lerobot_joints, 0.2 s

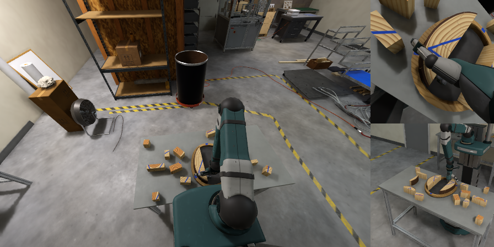R joints 13 65 135 -20 -10, 261 -35 40, -60 3 -80, 80 -4 -60, 0, tips 109 56 58, 22 51 76, 5 52 80. Torso joints 847. Base. Camera 17 163 976, 65 -8 -76, -12 -99 0
{"j1.pos": 12.6, "j2.pos": 64.8, "j3.pos": 134.8, "j4.pos": -19.7, "j5.pos": -9.6, "grip.pos": 0, "thumb_x.pos": 109.0, "thumb_y.pos": 56.1, "thumb_z.pos": 58.2, "index_x.pos": 22.5, "index_y.pos": 51.5, "index_z.pos": 76.4, "middle_x.pos": 5.0, "middle_y.pos": 52.4, "middle_z.pos": 79.7, "t1.pos": 847.4, "forward.pos": 0.0, "left.pos": 0.0, "turn_left.pos": 0.0}

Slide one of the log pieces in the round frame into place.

{"j1.pos": 13.7, "j2.pos": 63.5, "j3.pos": 135.7, "j4.pos": -19.2, "j5.pos": -10.7, "grip.pos": 0, "thumb_x.pos": 108.7, "thumb_y.pos": 55.9, "thumb_z.pos": 58.7, "index_x.pos": 22.4, "index_y.pos": 52.2, "index_z.pos": 76.2, "middle_x.pos": 5.0, "middle_y.pos": 52.1, "middle_z.pos": 80.0, "t1.pos": 847.4, "forward.pos": 0.0, "left.pos": 0.0, "turn_left.pos": 0.0}
